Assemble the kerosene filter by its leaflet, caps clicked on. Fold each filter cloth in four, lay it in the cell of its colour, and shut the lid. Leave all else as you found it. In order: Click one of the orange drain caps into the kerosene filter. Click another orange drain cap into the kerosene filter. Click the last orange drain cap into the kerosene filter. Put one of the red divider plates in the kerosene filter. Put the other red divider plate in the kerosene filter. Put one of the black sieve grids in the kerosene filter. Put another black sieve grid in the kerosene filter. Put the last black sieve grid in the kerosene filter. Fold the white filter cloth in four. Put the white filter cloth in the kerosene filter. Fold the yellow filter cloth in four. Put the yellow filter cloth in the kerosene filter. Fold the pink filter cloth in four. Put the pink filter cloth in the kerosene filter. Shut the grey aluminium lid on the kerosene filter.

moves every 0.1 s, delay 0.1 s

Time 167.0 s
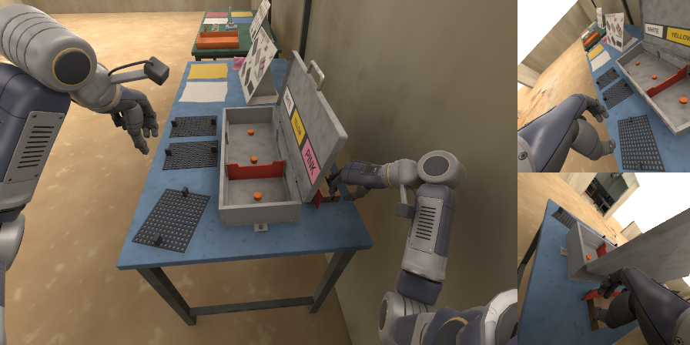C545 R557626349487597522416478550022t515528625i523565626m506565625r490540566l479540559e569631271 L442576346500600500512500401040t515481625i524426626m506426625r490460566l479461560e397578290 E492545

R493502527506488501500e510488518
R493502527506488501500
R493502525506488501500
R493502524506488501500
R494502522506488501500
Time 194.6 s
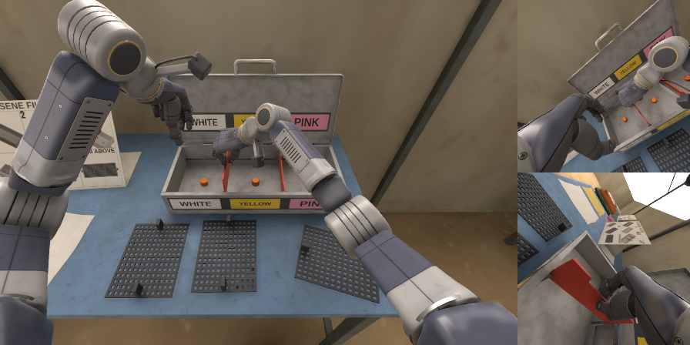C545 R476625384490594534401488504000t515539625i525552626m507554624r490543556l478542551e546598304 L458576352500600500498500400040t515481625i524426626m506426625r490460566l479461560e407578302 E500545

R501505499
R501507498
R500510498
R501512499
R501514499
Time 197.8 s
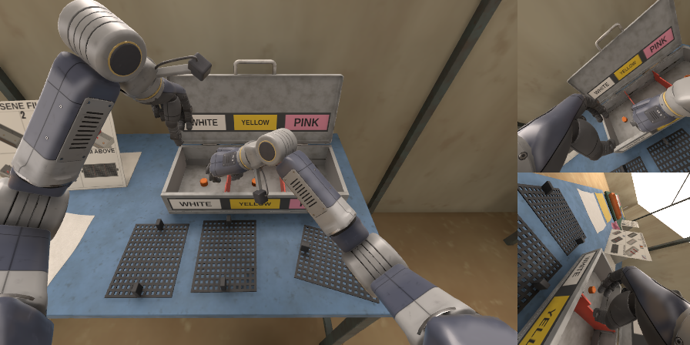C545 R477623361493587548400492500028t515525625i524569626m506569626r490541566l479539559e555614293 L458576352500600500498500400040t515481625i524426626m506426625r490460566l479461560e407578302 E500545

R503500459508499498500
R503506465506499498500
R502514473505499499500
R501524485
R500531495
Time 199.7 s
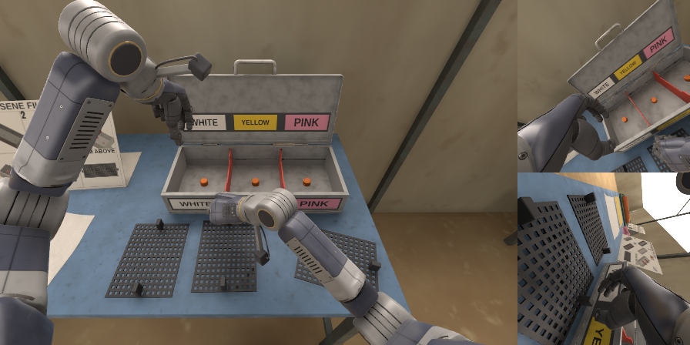C545 R478642344495581559400496498028t515525625i524569626m507569626r490540566l479540559e559631271 L458576353500600500498500400040t515481625i524426626m506426625r490460566l479461560e407579303 E500545

hold
R500501499
R500504499
R500509498
R501513499
R501514499
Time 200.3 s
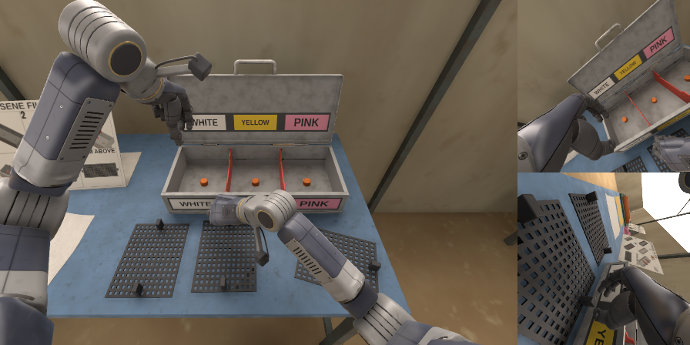C545 R477644344495581559400496498028t515525625i524569626m507569626r490540566l479540559e559631270 L458576353500600500498500400040t515481625i524426626m506426625r490460566l479461560e407579303 E500545

R501513499
R501510499
R500506500
R500502499
hold
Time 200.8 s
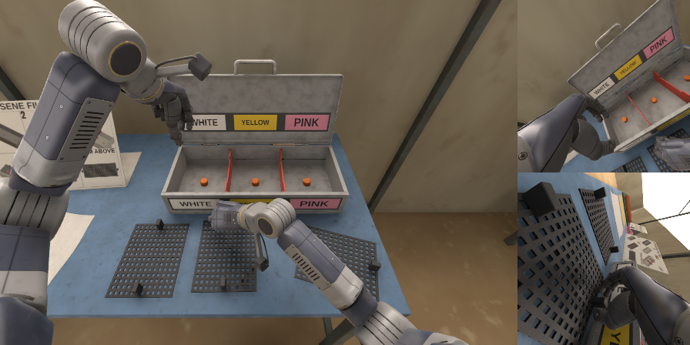C545 R477650344495581559400496498028t515525625i524569626m507569626r490540566l479540559e559633267 L458576353500600500498500400040t515481625i524426626m506426625r490460566l479461560e407579303 E500545

R501499499
hold
Rt500505500i500495500m500495500
Rt500506500i500494500m500494500
Rt500506500i500494500m500494500
Rt500505500i500494500m500494500
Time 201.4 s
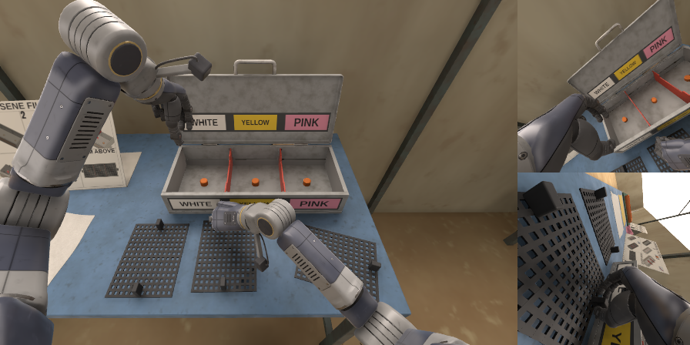C545 R477650344495581559400496498019t515530625i524564626m506564626r490540566l479540559e559633266 L458576353500600500498500400040t515481625i524426626m506426625r490460566l479461560e407579303 E500545

Rt500505500i500494500m500494500
Rt500505500i500494500m500494500
Ri500494500m500494500
Rt501508497i499496498m500496498
Rt502522491i498491495m499491494r500500497l500500498
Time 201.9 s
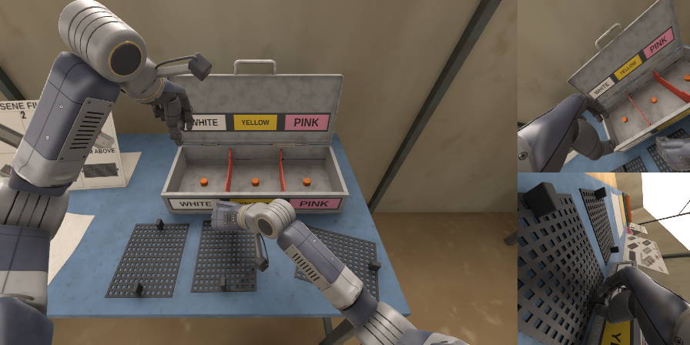C545 R477650344495581559400496498009t515533625i524557626m507557627r490540566l479540559e559633267 L458576353500600500498500400040t515481625i524426626m506426625r490460566l479461560e407579303 E500545

Rt504535483i497485493m498486491
Rt505536482i496483493m498483491r500500497l501500497
Ri496483493m499483491r500500497
Rl501501498
Ri498482492r500500497l500500498
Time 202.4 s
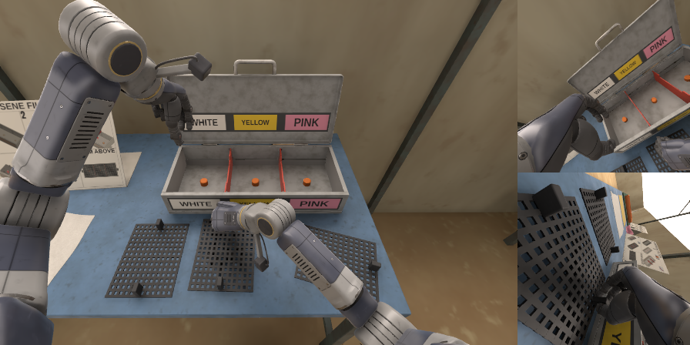C545 R477650344495581559400496498006t513536624i523557625m501556625r490540562l479540556e559633266 L458576353500600500498500400040t515481625i524426626m506426625r490460566l479461560e407578303 E500545

Rl500500498
Rt505535482r500501497l500500498
hold
Rt503535482m504484491r500501497l500501498
hold
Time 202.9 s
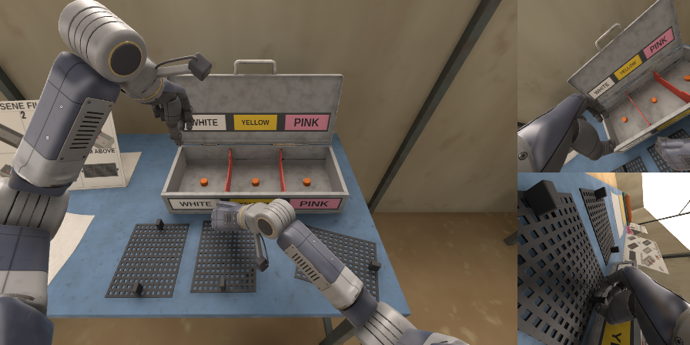C545 R477650344495581559400496498006t516535624i528556625m501556625r490541559l479540553e559633267 L458576353500600500498500400040t515481625i524426626m506426625r490460566l479461560e407579303 E500545

hold
R501499499t501535482i492482491m497486492r500501499l500501499
R500497499m496487493
R500492499
R501487499
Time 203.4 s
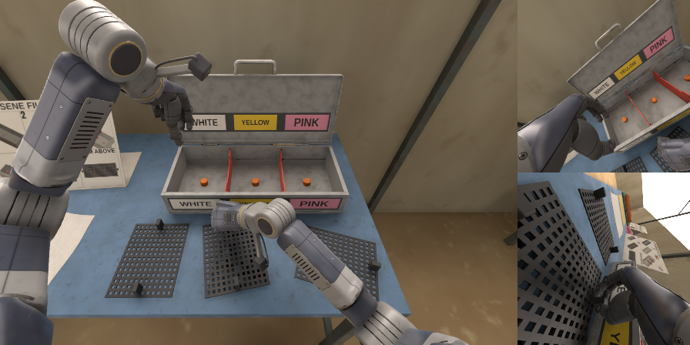C545 R477649344495581559400496498005t516535624i529553624m508557625r490542556l478542551e559633267 L458576353500600500498500400040t515481625i524426626m506426625r490460566l479461560e407579303 E500545

R501486499t504536482i491485493m497484492r500501499
R501487499
R500489499
R500493499
Rt506536482i492484492m498483491
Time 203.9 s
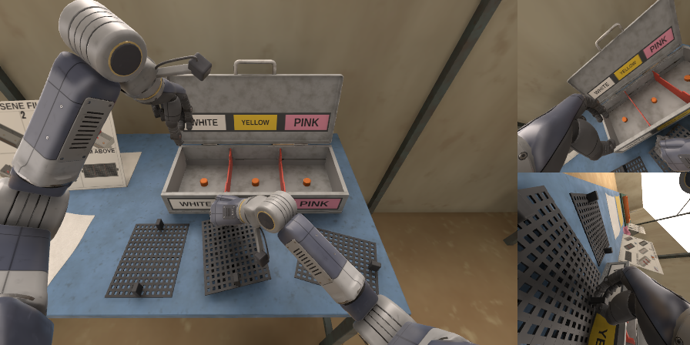C545 R477643344495581559400496498006t514535624i528554624m507558625r490543556l478542551e559631269 L458576353500600500498500400040t515481625i524426626m506426625r490460566l479461560e407578303 E500545

R501498499
hold
hold
R501497499
R501493499
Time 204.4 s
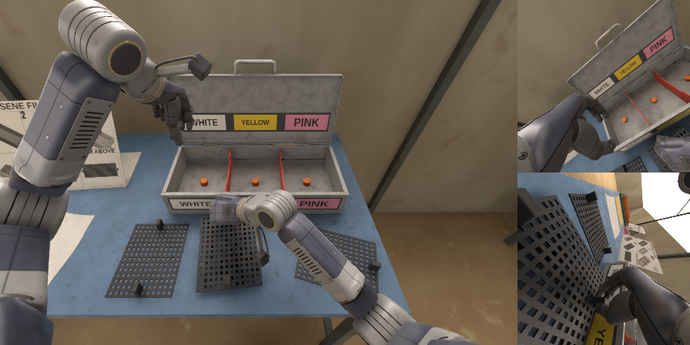C545 R478643344495581559400496498006t515535624i524555625m505557624r490543556l478542551e559631270 L458576353500600500498500400040t515481625i524426626m506426625r490460566l479461560e407578303 E500545

R501486499
R502480499499501501500e503494512
R503474500
R503470500499501500500
R502467500499501501500
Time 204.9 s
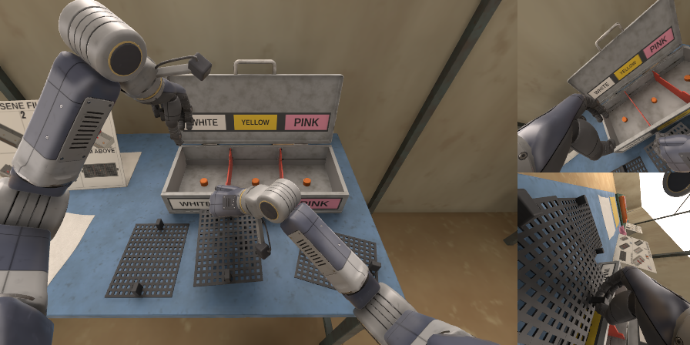C545 R478633344495581559400495499006t515535624i524555625m505557624r490543556l478542551e560629274 L458576353500600500498500400040t515481625i524426626m506426625r490460566l479461560e407578303 E500545

R504467501499502501500
R505472506
R506478512499501501500
R509486521499501501500
R511492528499502501500
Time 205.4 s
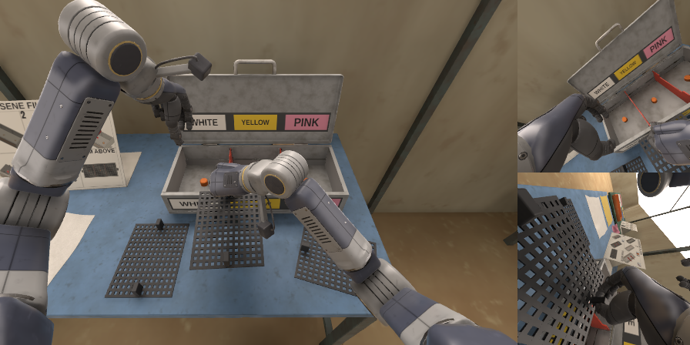C545 R481618348495582557400493501006t515535624i524556625m505557624r490543556l478542551e559622284 L458576353500600500498500400040t515481625i524426626m506426625r490460566l479461560e407578303 E500545

R512495530
R512496530500501501500
R511496531500501500500t506536481m500485493
R510497531500502500500
R509499531
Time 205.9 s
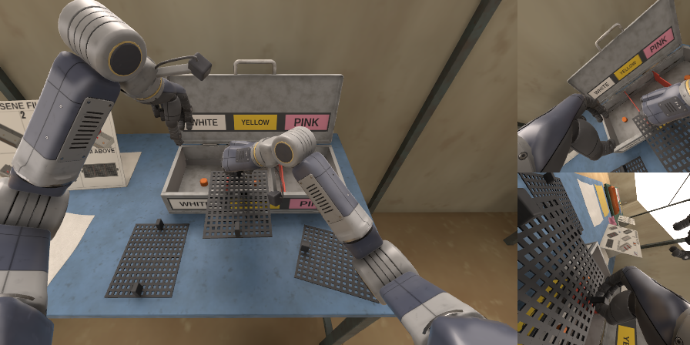C545 R487616365496582557400492504006t515536624i524556625m507557624r490543556l478542551e560616291 L458576352500600500498500400040t515481625i524426626m506426625r490460566l479461560e407578303 E500545

R509500531t506536482i495481491m497486494
R509499531500501500500
R509499531
R509500531i492481490m500483492
R509500531500501501500
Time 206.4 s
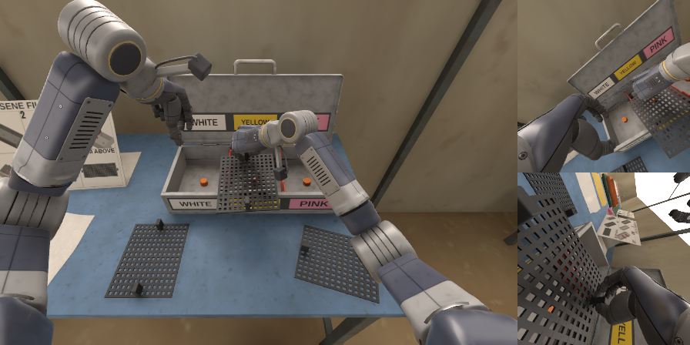C545 R492616383497582557400492506006t515536624i528555625m505558625r490543556l478542551e559609297 L458576352500600500498500400040t515481625i524426626m506426625r490460566l479461560e407578302 E500545

R509500531
R509500531501501500500t507536481m495486493
R509501529
R508502525500501500500
R506505518m498484492
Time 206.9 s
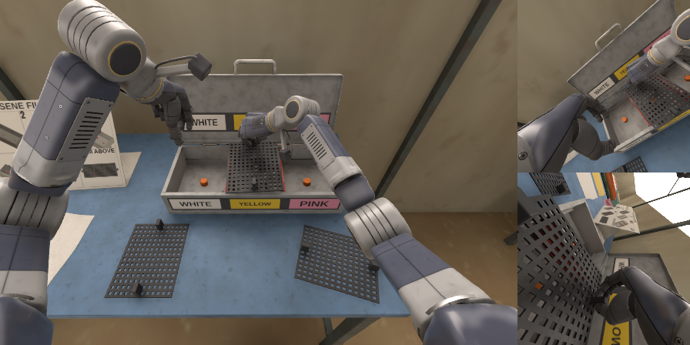C545 R497618400497582557401492507006t515536624i526555625m507558625r490543556l478542551e555599304 L458576352500600500498500400040t515481625i524426626m506426625r490460566l479461560e407578302 E500545

R503509509
R502508503
R501505500t508536482m496485493
R501502499
hold
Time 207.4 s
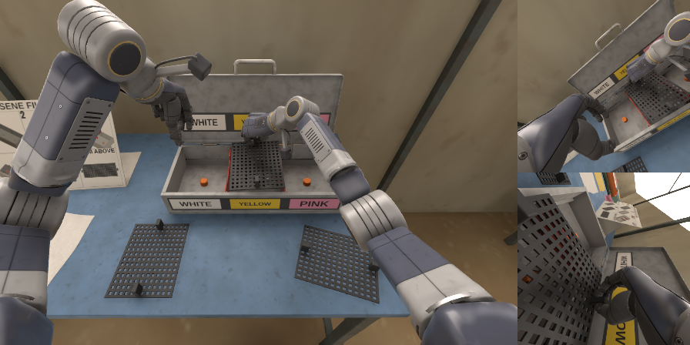C545 R498622405497582557401492507006t515536624i526555625m507558625r490543556l478542551e552595306 L458576352500600500498500400040t515481625i524426626m506426625r490460566l479461560e407578302 E500545

Ri493480490m500484492
hold
hold
Rm496487494
hold
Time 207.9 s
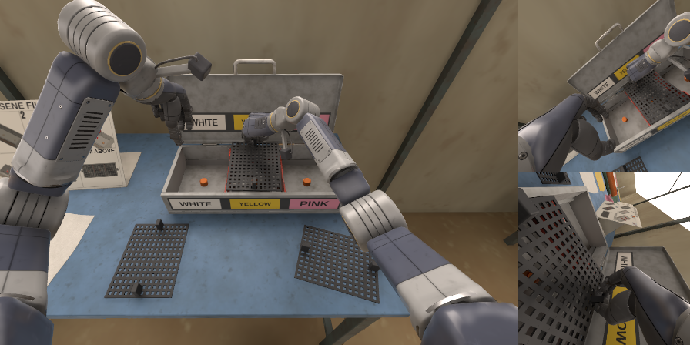C545 R498622405498582557401492507006t517535624i526555625m510557625r490543556l478542551e552595306 L458576352500600500498500400040t515481625i524426626m506426625r490460566l479461560e407578302 E500545

hold
R501499498
Rt507536481i493479489m497486493
hold
hold
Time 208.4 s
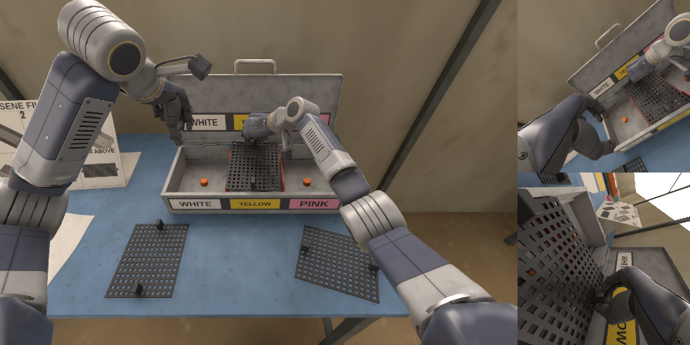C545 R498622405498582557401492507006t515536624i524556625m506557625r490543556l478542551e552595306 L458576352500600500498500400040t515481625i524426626m506426625r490460566l479461560e407578302 E500545

Ri496481491m500485492
R500498498500499499500
Ri494479489
R501499499500499499500i489479488
R501500499
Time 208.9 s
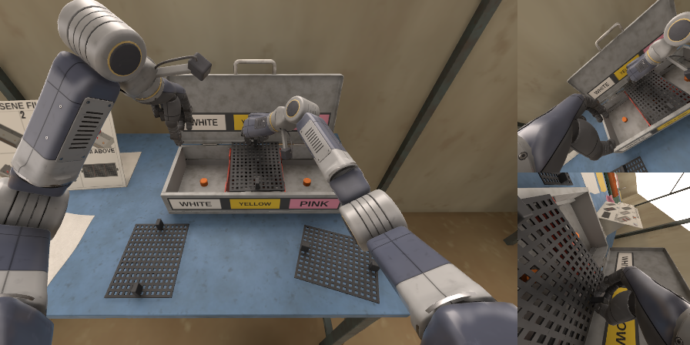C545 R498622405498582557400493506006t516535624i526555625m506557625r490543556l478542551e552595306 L458576352500600500498500400040t515481625i524426626m506426625r490460566l479461560e407578302 E500545

R501501498i494480490m500486493
R501503498
R501504498m499488495
R500504498t504537481i493478489m497490496
R500503498
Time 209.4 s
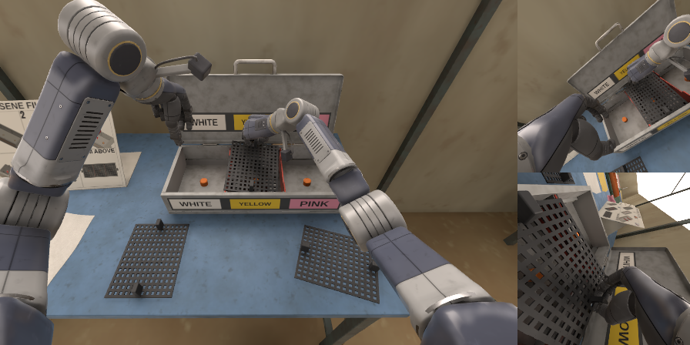C545 R499623405498582557400493506006t518535624i527556625m508555625r490543556l478542551e552595306 L458576352500600500498500400040t515481625i524426626m506426625r490460566l479461560e407578302 E500545

hold
R501499498i497481491m498488494
hold
hold
Ri493479489m500487493
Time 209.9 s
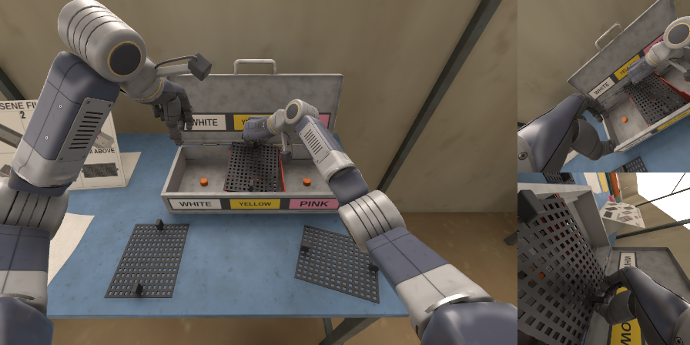C545 R498624405498582557400493506006t517535624i526556625m506556625r490543556l478542551e552595306 L458576352500600500498500400040t515481625i524426626m506426625r490460566l479461560e407578302 E500545

hold
R501498497
R501497497500499499500t504537481m498490495
R501498497500498500500
R502499498499497500500
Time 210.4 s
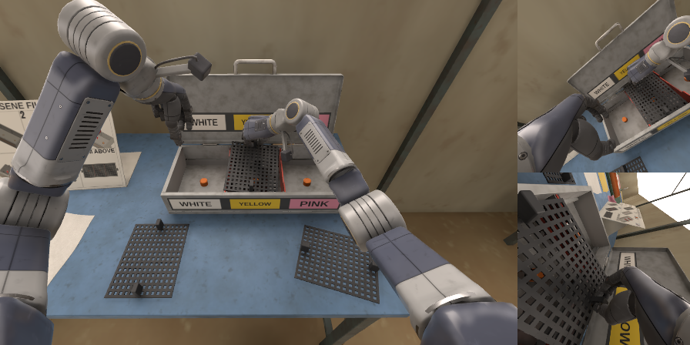C545 R498624405498582557400494505006t517535624i525556625m508556625r490543556l478542551e552595306 L458576352500600500498500400040t515481625i524426626m506426625r490460566l479461560e407578302 E500545

R502500498499496500500
R502499497500496500500
R501499497500497500500
R502499497499498500500
R501499497499498499500
